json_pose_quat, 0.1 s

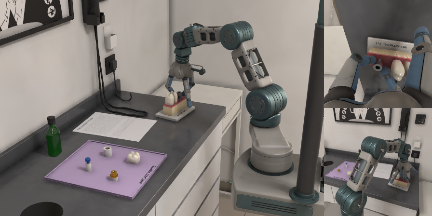R 511 -406 86, 11 -13 -98, 79 62 0, 23, tips 0 -20 157, 117 0 143, 0 22 157, -120 0 141. Camera -51 1443 837, 30 -87 -39, -95 -33 -1
{"arm": {"position": [0.511, -0.406, 0.086], "rotation": [0.079, 0.436, 0.896, -0.037], "gripper": 0.023, "thumb": [0.000, -0.020, 0.157], "index": [0.117, 0.000, 0.143], "middle": [0.000, 0.022, 0.157], "ring": [-0.120, 0.000, 0.141]}}

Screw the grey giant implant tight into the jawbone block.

{"arm": {"position": [0.512, -0.407, 0.087], "rotation": [0.070, 0.436, 0.896, -0.034]}}
